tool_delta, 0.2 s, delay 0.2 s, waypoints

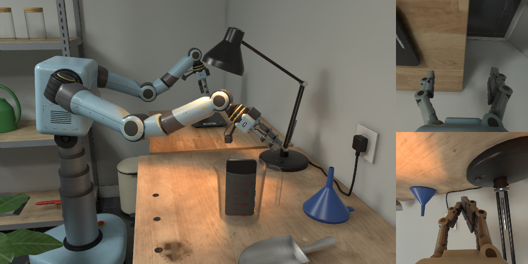R 248 391 994, 75 58 -31, 37 1 93, 0. L 48 411 1822, 29 96 4, -14 0 99, 104. Camera 1361, 0 33 95, 100 0 0

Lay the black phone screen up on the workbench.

R487458488515494507540 L500500499
